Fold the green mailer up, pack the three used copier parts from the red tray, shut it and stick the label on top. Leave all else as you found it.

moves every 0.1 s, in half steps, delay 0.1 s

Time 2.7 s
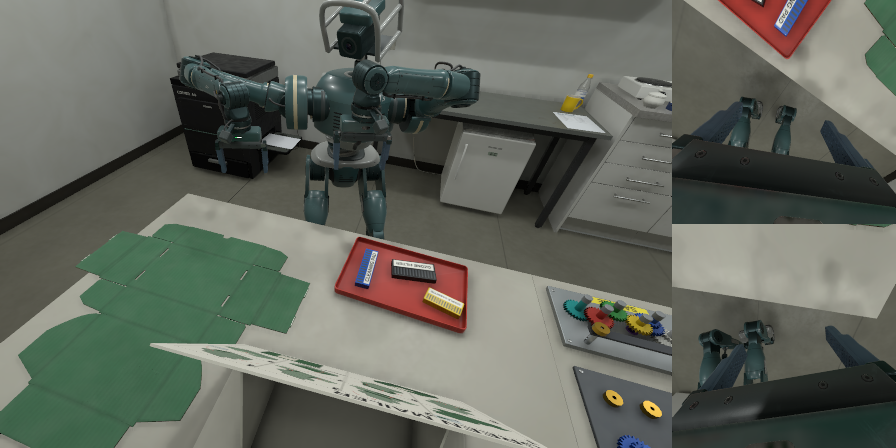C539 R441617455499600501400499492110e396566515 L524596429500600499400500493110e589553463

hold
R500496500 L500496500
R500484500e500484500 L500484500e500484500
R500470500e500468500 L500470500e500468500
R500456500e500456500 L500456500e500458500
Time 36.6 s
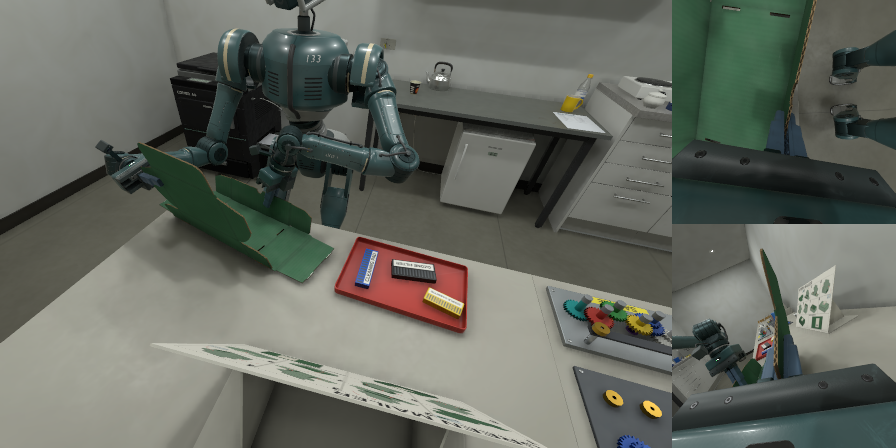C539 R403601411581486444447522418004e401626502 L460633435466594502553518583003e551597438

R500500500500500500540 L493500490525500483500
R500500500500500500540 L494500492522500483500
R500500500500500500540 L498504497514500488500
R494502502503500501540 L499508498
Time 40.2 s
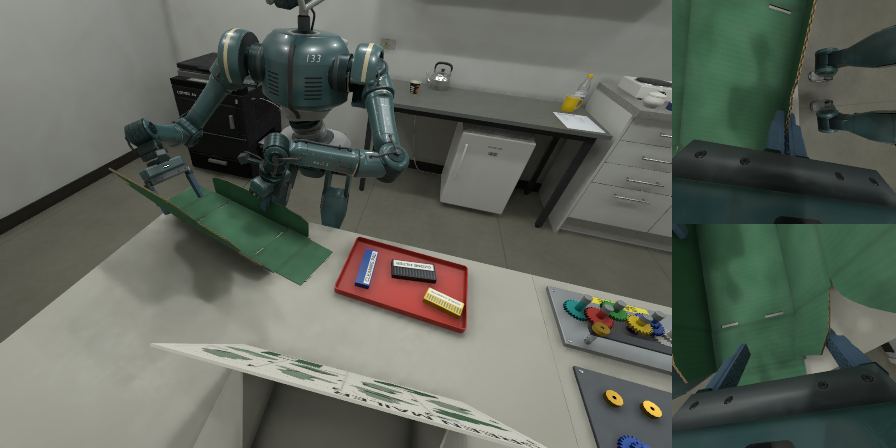C539 R402637439541587472445499417100e376619523 L458635433475595516554500584003e544596436

R563500532
R569500509
R568500483
R558500468
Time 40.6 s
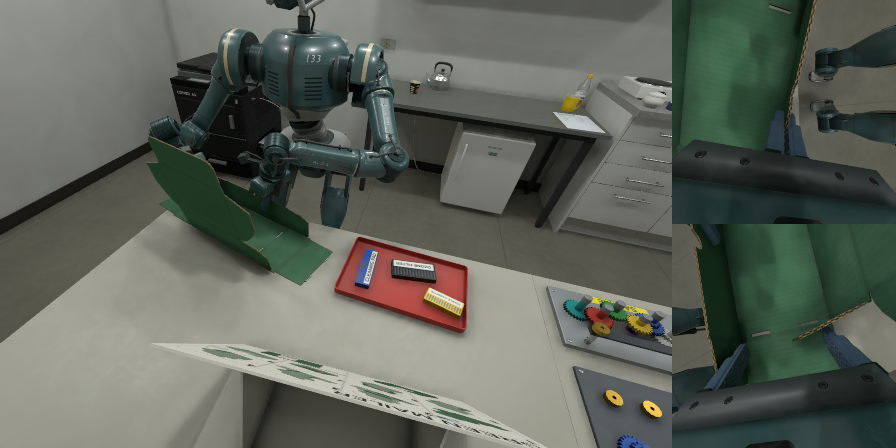C539 R417637440541587472445500417100e381623523 L458635433475595516554500584003e544596436

R526498478
R488498503
R445498532
R419500555e465486570
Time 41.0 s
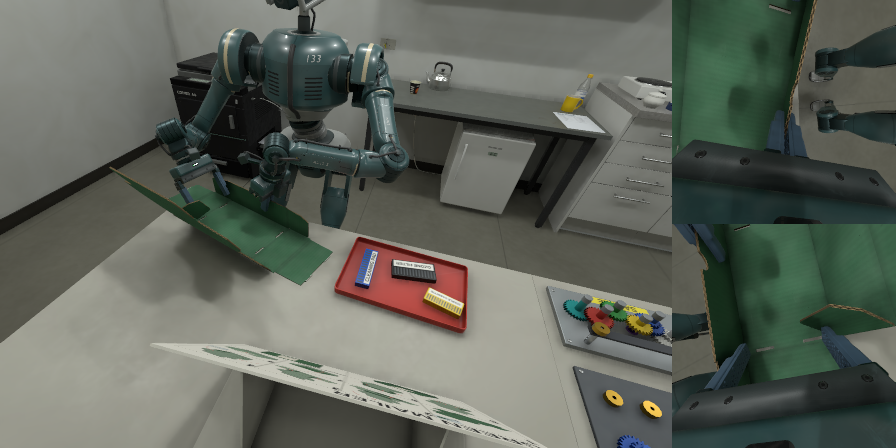C539 R414637442541587473445500416100e380622523 L458635433475595516554500584003e544596436

R409498566500502500500e465482584
R420498571500504500500e470480588
R466502578500510500500e492488595
R518508580500518500500e518502594
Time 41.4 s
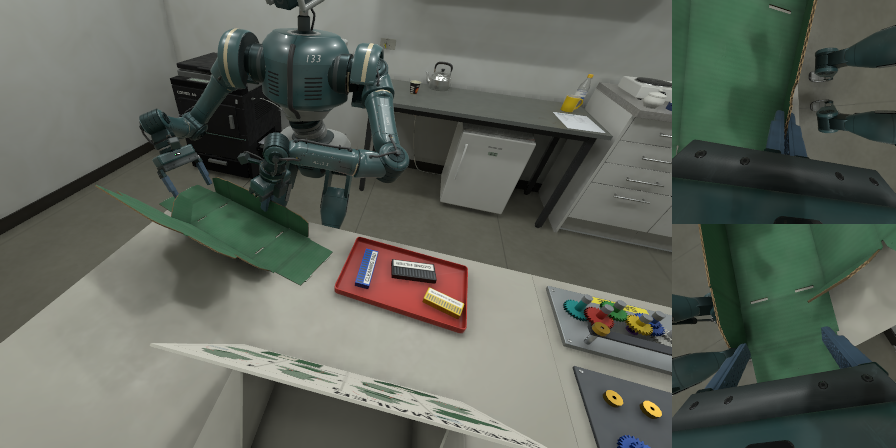C539 R401637459540586470441500419100e375619542 L458635433475595516554500584003e544596436

R554506541500518500500e528514549
R562504495502512499500e524520489
R542500455502506499500e515520447
R516500438
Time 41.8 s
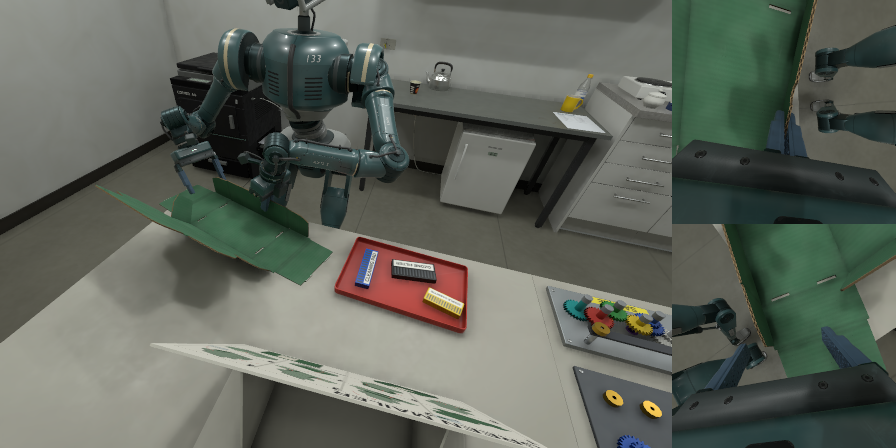C539 R411637459538586467435500424100e380622544 L458635433475595516554500584003e544596436

R496500430
R491500429500496500500
R505500432500488500500
R526500434500484500500
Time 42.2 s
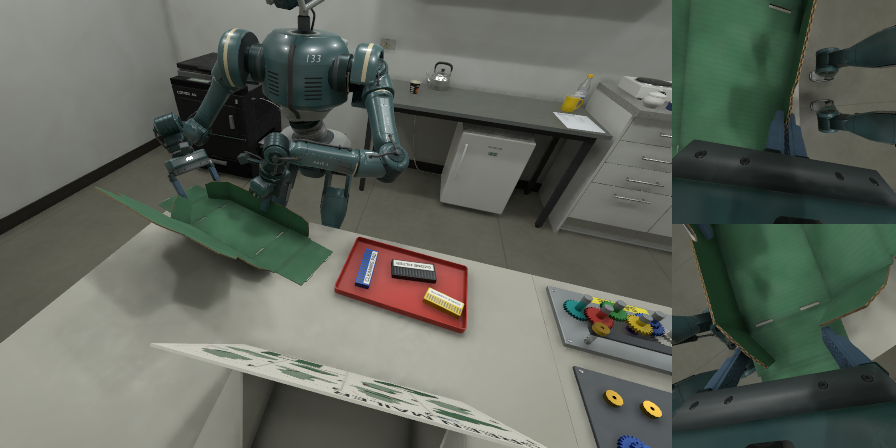C539 R411637443539587470439500421100e379622528 L458635433475596516554500584003e544596436

R548500446498484501500
R561500459497488499500
R570498465499494498500e537512451
R568498469e540512456
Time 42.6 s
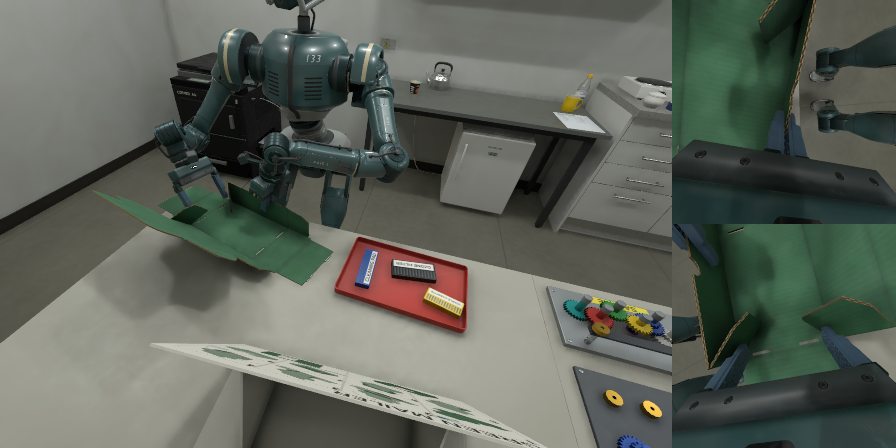C539 R423637434542587473445500416100e384623515 L458635433475596516554500584003e544596436

R544500480
hold
hold
hold
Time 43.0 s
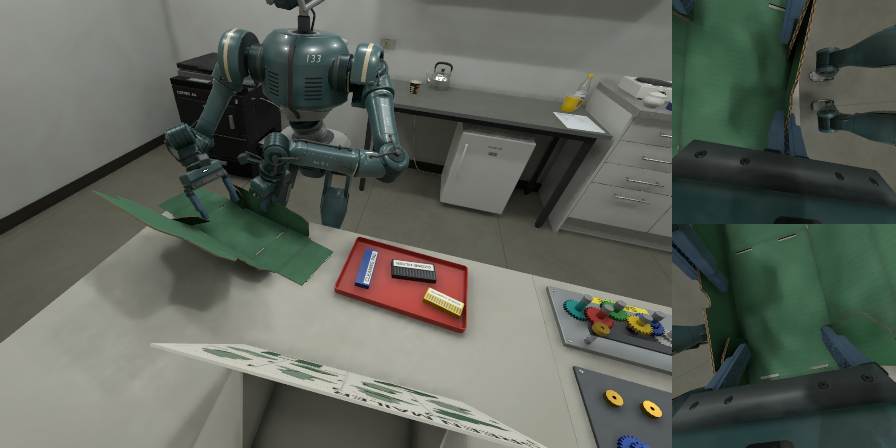C539 R427637432542586472445500417100e388624512 L458635433475596515554500584003e544596436

hold
hold
R497502499
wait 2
R500502500
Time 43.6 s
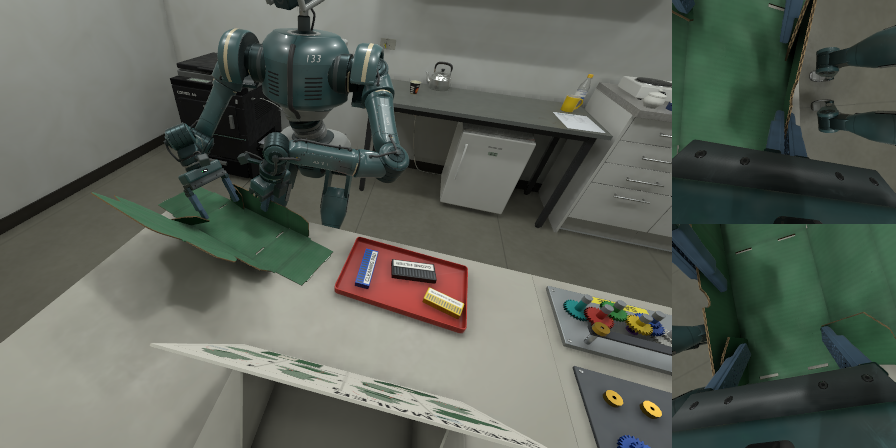C539 R427637432542586472445500417100e387624512 L458635433475596515554500584003e544596436

hold
R493502504500498500510
R461496524
R426492548500500500500
R408488560
R409490561e455482573
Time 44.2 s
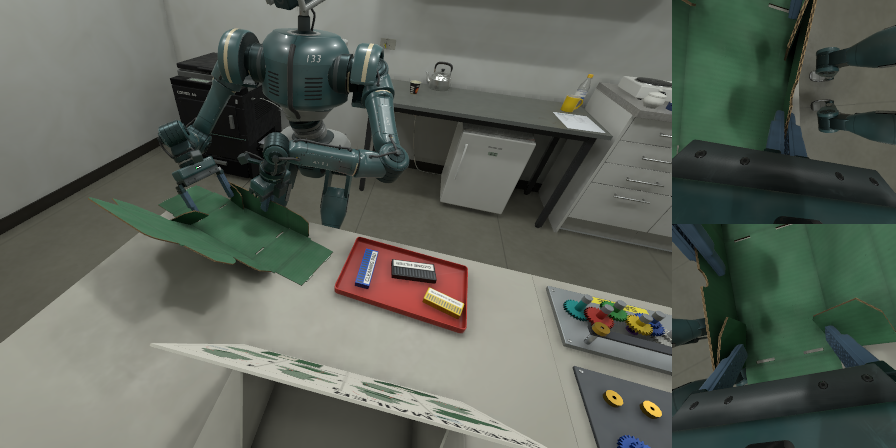C539 R414636441542586472445500417110e380622522 L458635433475596516554500584003e544596436

R416492569e464482579
R428494580501498497500e472482591
R447500593498496494500e485484607
R466506603496496491500e502486617
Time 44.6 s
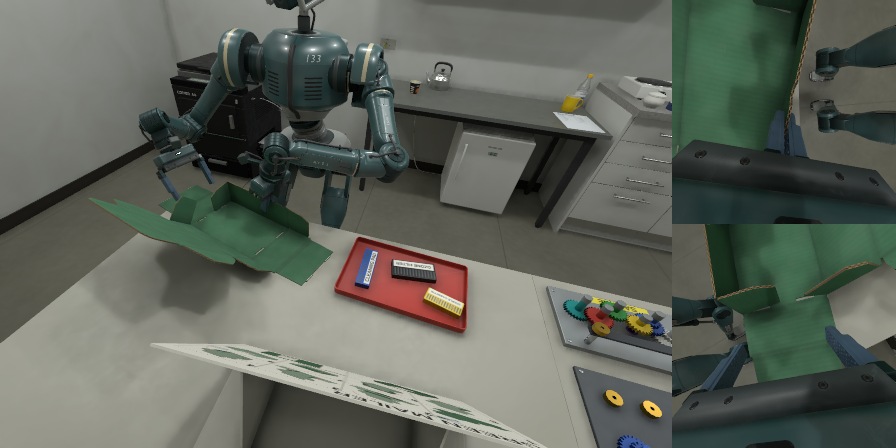C539 R400634455544586472446500416110e374618542 L458635433475596516554500584003e544596436

R473508607498496489500e517488619
R476508608498496489500e533488613
R479516605497496488500e549490605
R481530597497494485500e559492591
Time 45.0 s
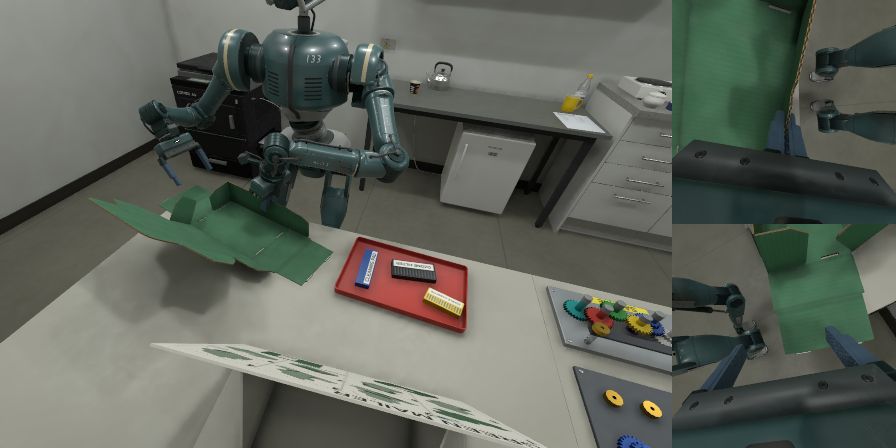C539 R394636480552580471449502414110e381615566 L458635433475596516554500584003e544596436

R488562564496494483500e555504557
R499588527495496482500
R520584494496496483500
R538560477496498491500
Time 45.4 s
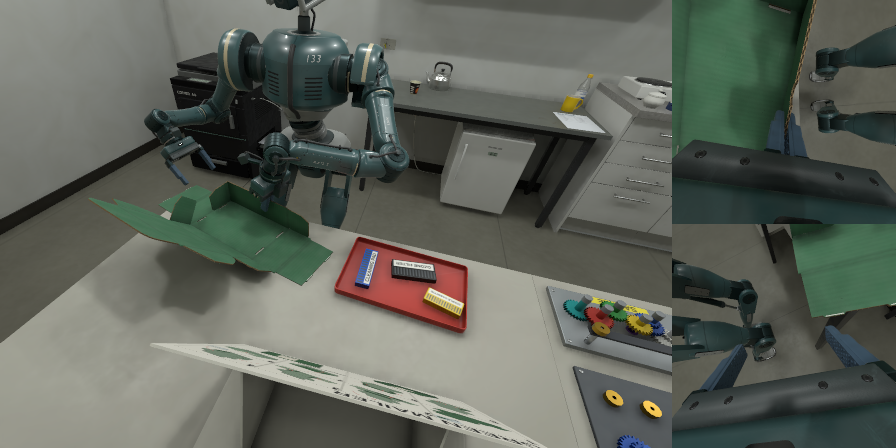C539 R393649488562573470452504412110e390618573 L458635433475596516554500584003e544596436

R546532469
R543508471
R525468480
R510434493
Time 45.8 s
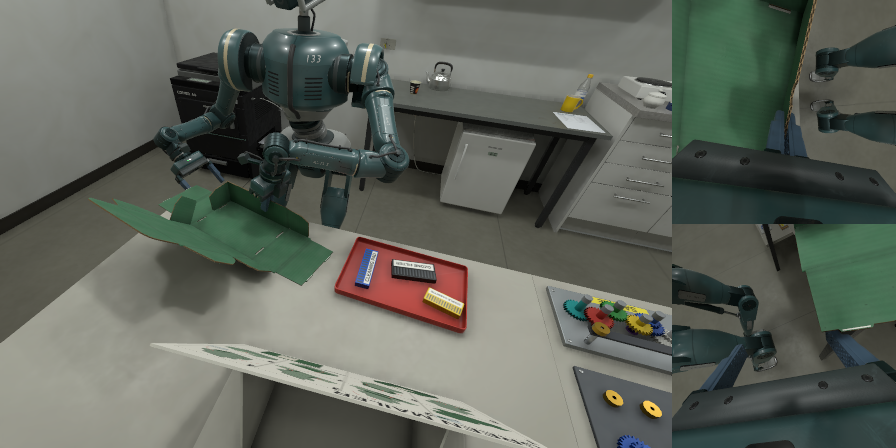C539 R402652482564571469453504412110e392621570 L458635433475596516554500584003e544596436

R505418497
R509418492e479496483
R510420479
R507428464
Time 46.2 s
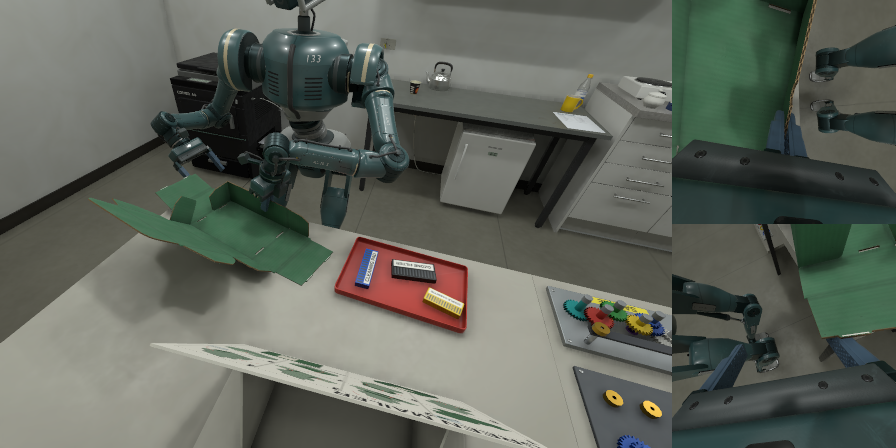C539 R404635480563571469453504412110e387619566 L458635433475596516554500584003e544596436

R486448437
R465468413
R453480399501500497500
R453486399e462492398
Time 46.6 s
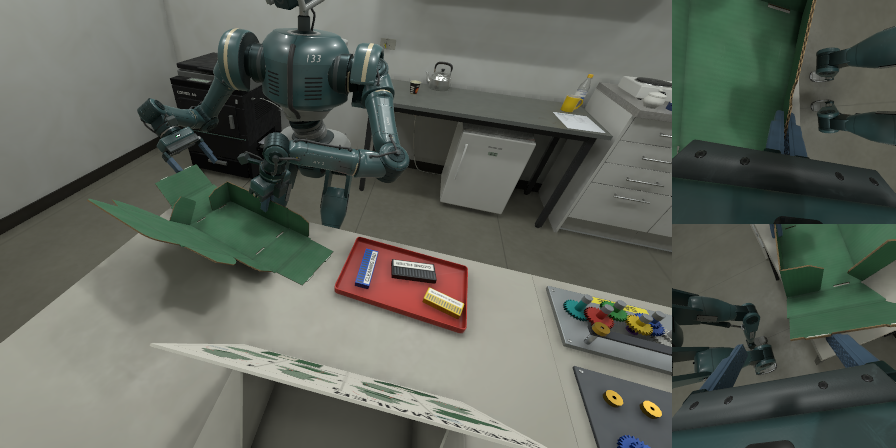C539 R398627464564571470453505412110e375617549 L458635433475596515553500585003e544596436

R457496396499504496500e479494401
R460508394498508494500e492496406
R462516393498508494500e499494409
R466516395500510493500e505492410
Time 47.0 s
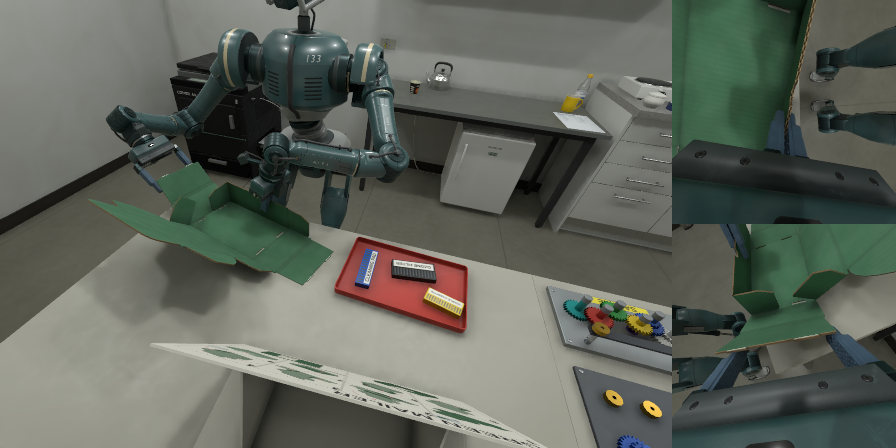C539 R390627445565569468450507414110e372616528 L458635433475596515553500585003e544596436

R482512401497512485500
R498504412493512476500
R525488433487508470500
R549470455481504472500
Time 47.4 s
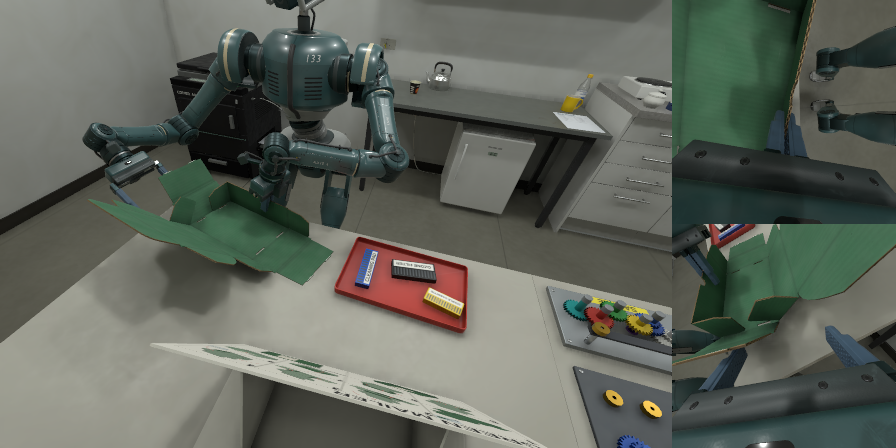C539 R386628426571559461445512417110e376616513 L458635433475596515553500585003e544596436

R567454491478500481500
R572444521477500491500
R565448539481510501500
R549462537488520503500
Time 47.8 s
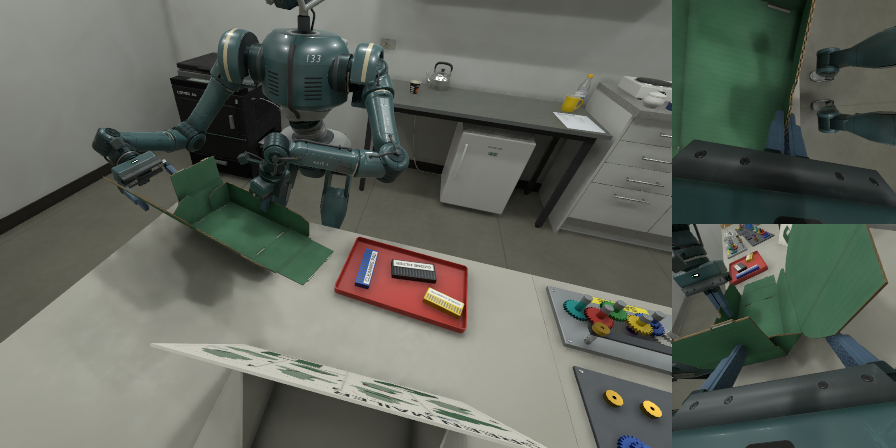C539 R400618425576544453446505416110e381622519 L458635433475596515553500585003e544596436

R528480524495530503500
R512492511499534503500
R505498504502536503500
R504502502503538505500e528520531
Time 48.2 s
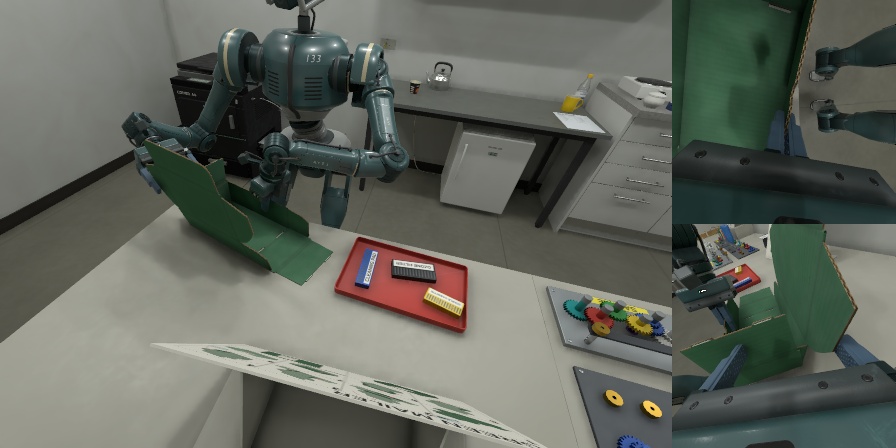C539 R406614430562545436428500430110e386626530 L459635433475596516554500584003e544596436

R507504500503538508500
R513508498502536511500
R525518490505528518500
R535526484508522523500
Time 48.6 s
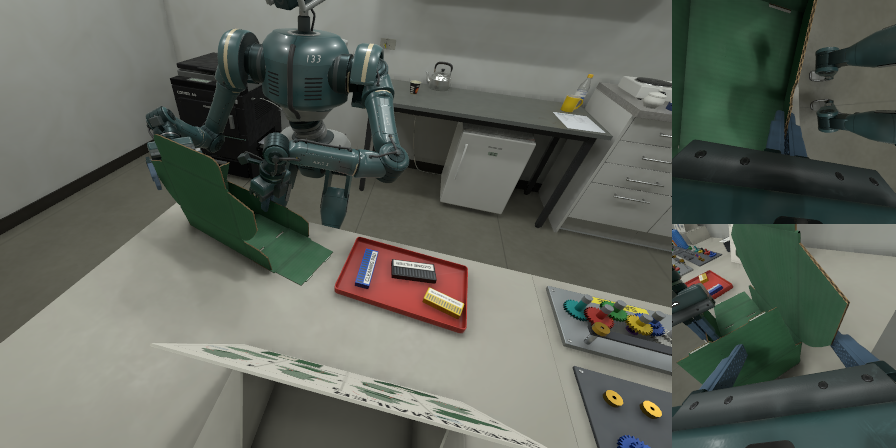C539 R408615430540550423412495452110e392630534 L459635433475596516554500584003e544596436

R530532487514522517500
R519530499520526508500
R507526507521530503500
R505524511521530498500
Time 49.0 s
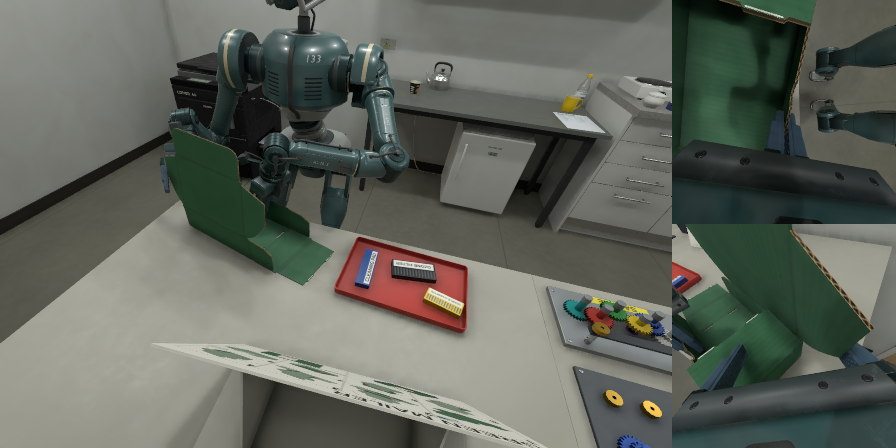C539 R412620429517562424405490471110e398632530 L459635433475596516553500585003e544596436

R502522513520532494500
R503522515520534494500
R503522515520534494500
R501520516519534492500
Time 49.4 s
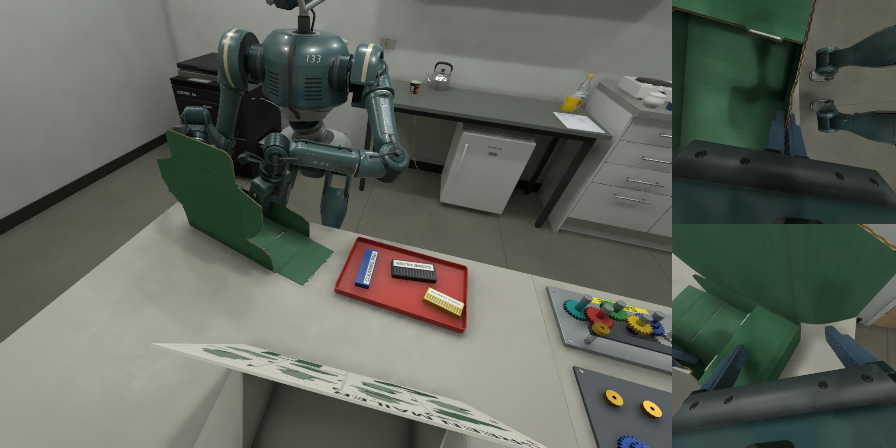C539 R412624432501571430400497495109e405634527 L459635433475596516553500585003e544596436

R499520513517534493500
R498522508516534494500
R499522503514536495500
R497524499513536498500
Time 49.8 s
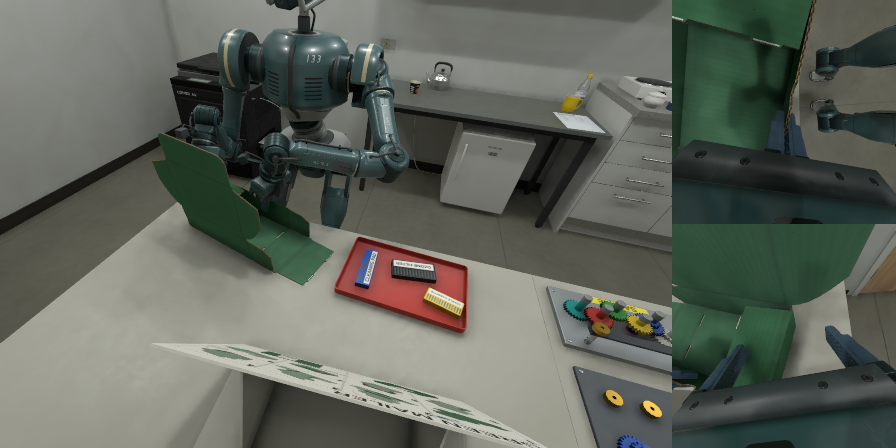C539 R412626434490577437401501517110e412635523 L459635433475596516553500585003e544596436

R493528497513536498500
R492530496512538499500
R491534494511538498500
R489534495509534499500
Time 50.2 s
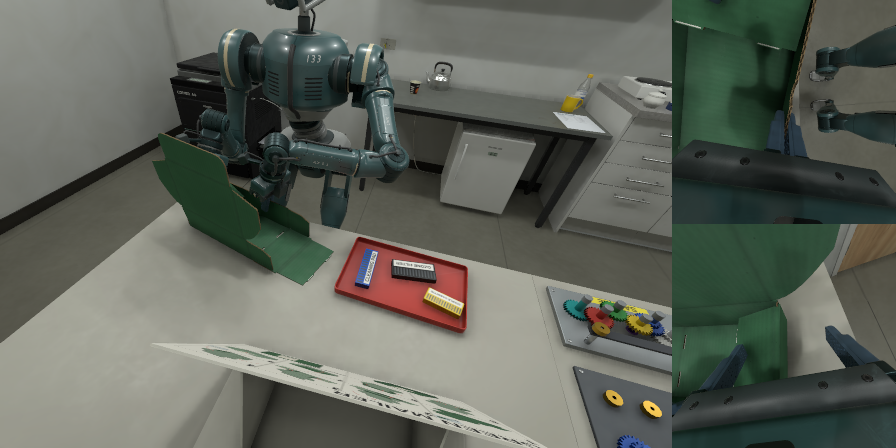C539 R411631433474582448412501547110e419635518 L459635433475596515553500585003e544596436

R491524497504522499500
R496510498503508501500
hold
hold
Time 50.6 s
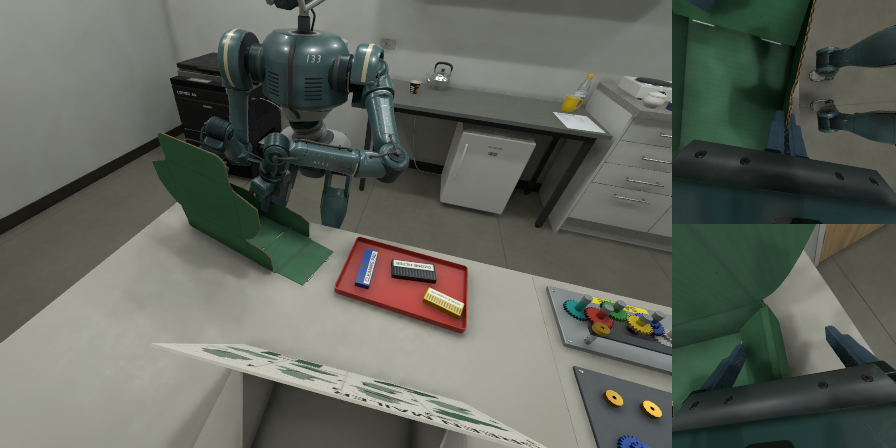C539 R409634433469583453417501555110e421635517 L459635433475596515554500584003e544596436

R501508497501500502460
R500512493500500500460
R499514491500500500460
R499512491500500500460
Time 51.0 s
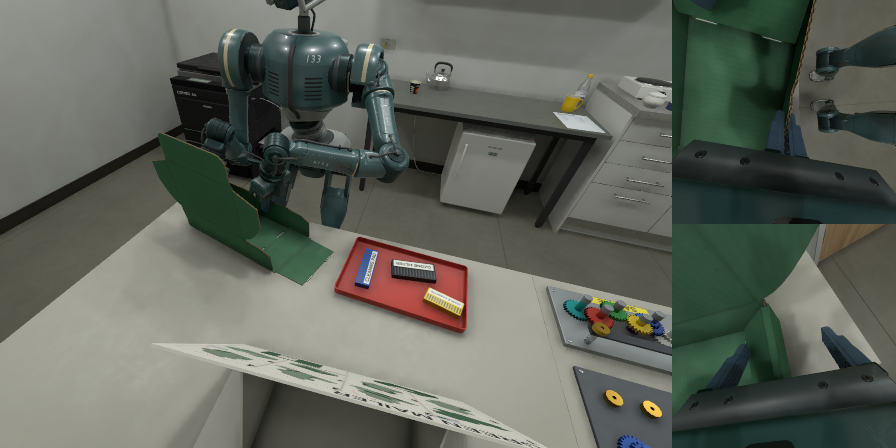C539 R410636432469583453416501555086e421635518 L459635433475596515554500584003e544596436

R500512493501500502460
R500512493501500502460
R499512496500500500460
R499512498500500500460
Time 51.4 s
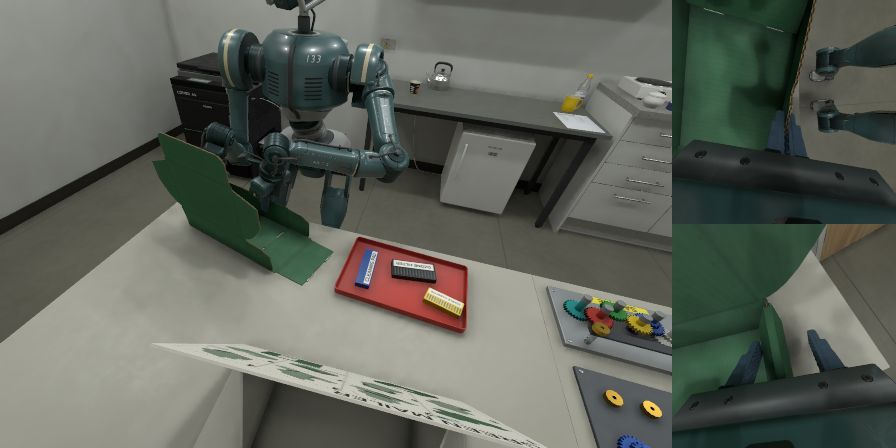C539 R410638431469583453416500555050e421635518 L459635433475596515554500584003e544596436

R499512498500500500460
R499512498500500500460
R500510500
R498508501
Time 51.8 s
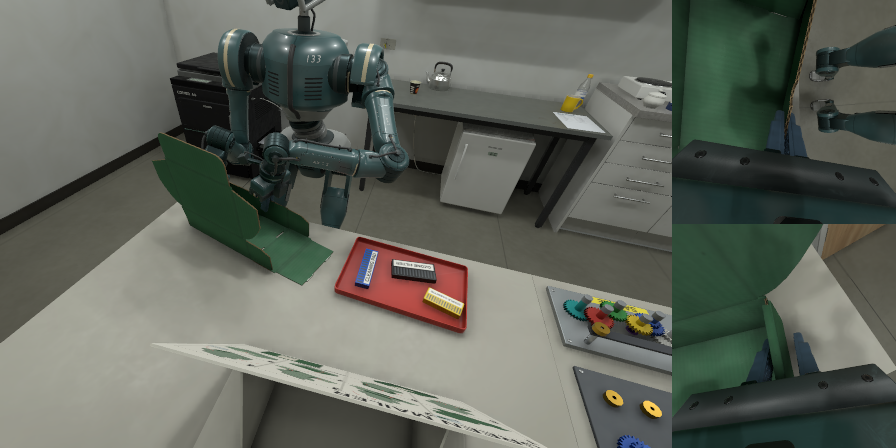C539 R410640430469583453416501555019e422636519 L459635433475596516554500584003e544596436

R497504499
R496502501
R496498501
R496496501
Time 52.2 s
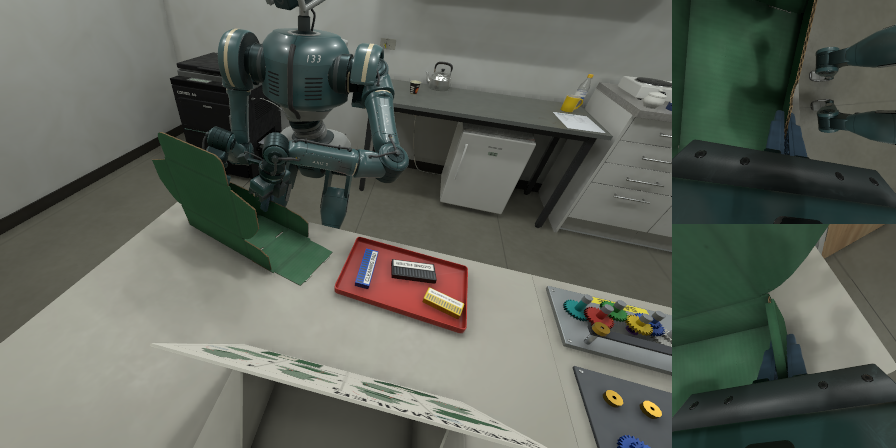C539 R410640431469583453416500555009e422636519 L458635433475596516554500584003e544596436

R497492499
R496490498
hold
R499492498
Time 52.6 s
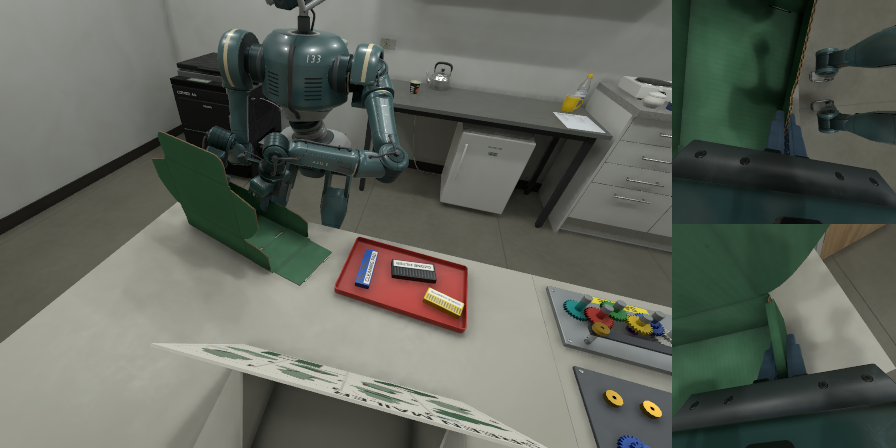C539 R410639431468582453416499555009e421636519 L458635433475595516554500584003e544596436

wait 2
R499498498501500497510
R497506499
R497512499
R498520501
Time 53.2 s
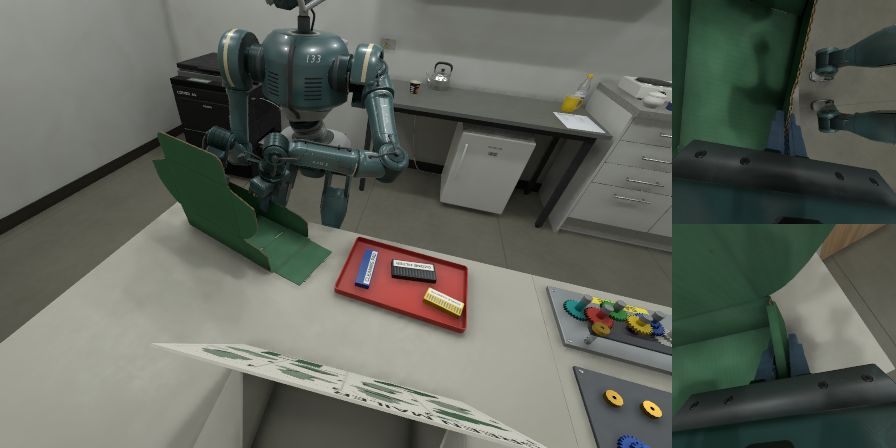C539 R410640431469583453416500555019e421636519 L458635433475596516554500584003e544596436

R497524502
R497530502500500500490
R495534503
R494536502
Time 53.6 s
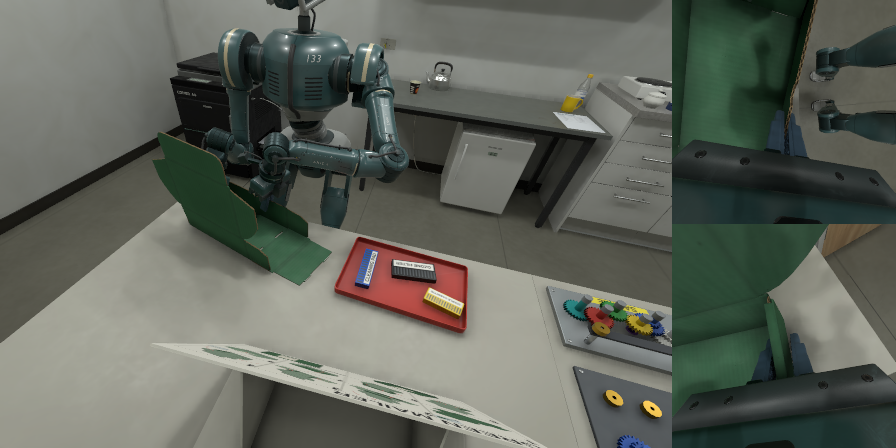C539 R410641430471583452416502554014e422636520 L458635433475596515554501584003e544596436

R491540504
R491542504
R492542506503502505496
R492542506503502505504
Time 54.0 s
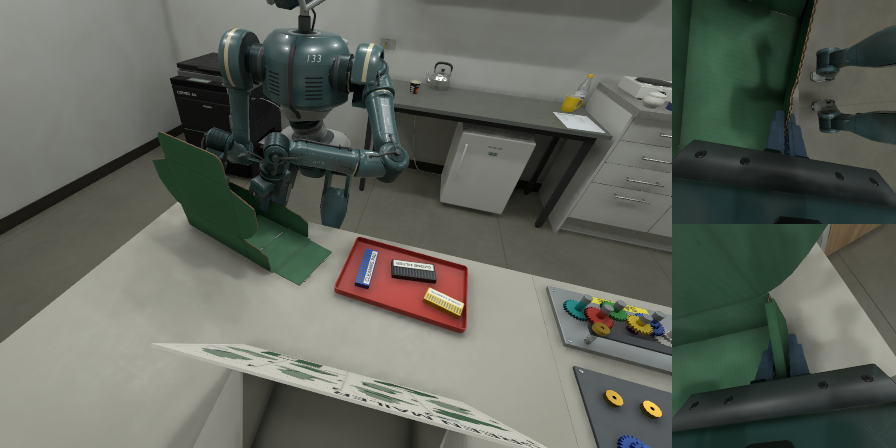C539 R410641430472583452416503554013e422636520 L458635433475596515554501584003e544596436

hold
hold
R491546504
R491550504
hold
R491550504
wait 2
R491524504
R492502503
R492498503
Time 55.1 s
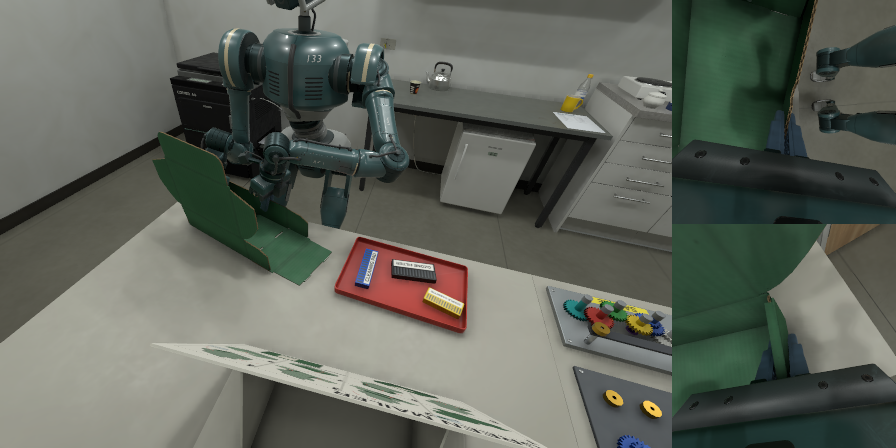C539 R410641430472584453416502554012e422636519 L458635433475596515554501584003e544596436

R494498502499502506507
hold
R496500501497500502500
hold
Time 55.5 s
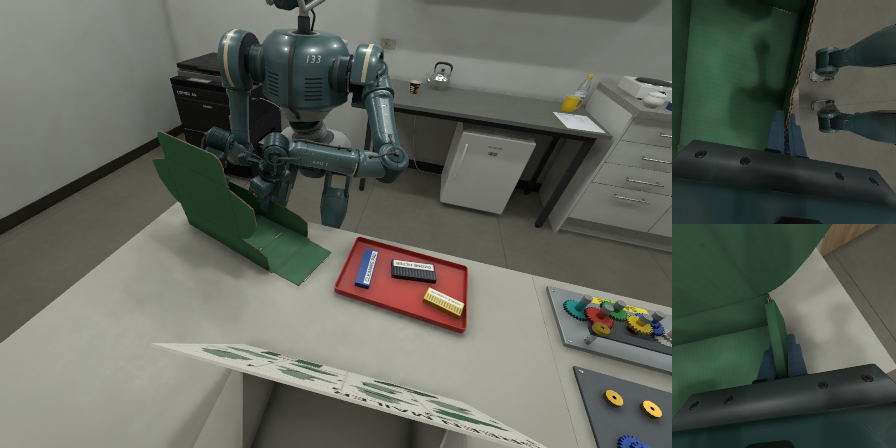C539 R410641431469583454417500555010e422636519 L458635433475596516555501584003e544596436

hold
R497498499498500501490
R496496498
hold
hold
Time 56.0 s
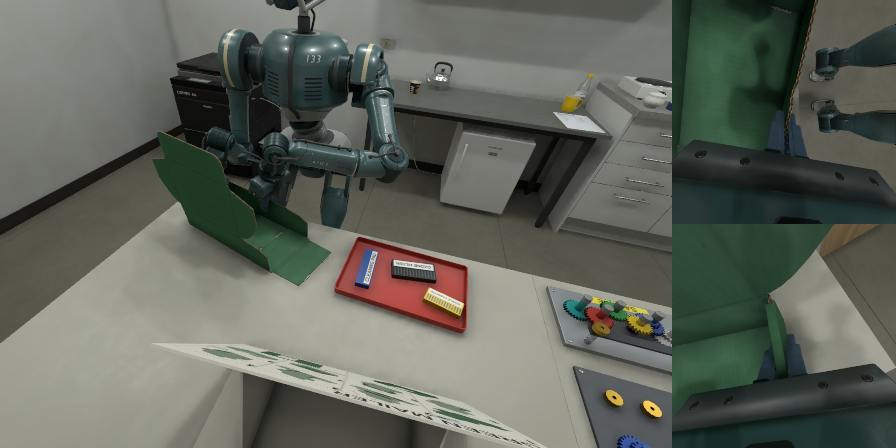C539 R410640431469583454417499555009e422636519 L458635433475596516555501584003e544596436

R497496499
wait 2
R497500499497500499510
R497506499
R496512501
R496520501
